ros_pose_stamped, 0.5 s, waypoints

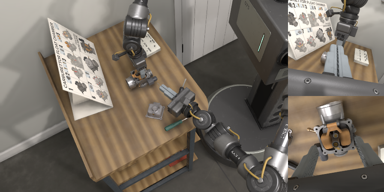R 573 -127 891, 0 0 -100, 21 -98 0, 69. L 509 63 987, 50 -87 0, -87 -50 0, 1. Base. Camera 623 654 1989, -3 -50 -86, -96 26 -12
right_pose: {position: {x: 0.5734, y: -0.1269, z: 0.8910}, orientation: {x: 0.995, y: 0.105, z: -0.002, w: 0.001}}
right_gripper: {position: 0.0691}
left_pose: {position: {x: 0.5087, y: 0.0631, z: 0.9869}, orientation: {x: 0.610, y: -0.356, z: 0.613, w: 0.354}}
left_gripper: {position: 0.0009}
base: {forward: 0.0000, left: 0.0000, turn_left: 0.000}

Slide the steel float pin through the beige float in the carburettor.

right_pose: {position: {x: 0.5748, y: -0.1262, z: 0.8872}, orientation: {x: 0.995, y: 0.104, z: -0.002, w: 0.001}}
right_gripper: {position: 0.0851}
left_pose: {position: {x: 0.5284, y: 0.0383, z: 0.9640}, orientation: {x: 0.627, y: -0.398, z: 0.571, w: 0.350}}
left_gripper: {position: 0.0002}
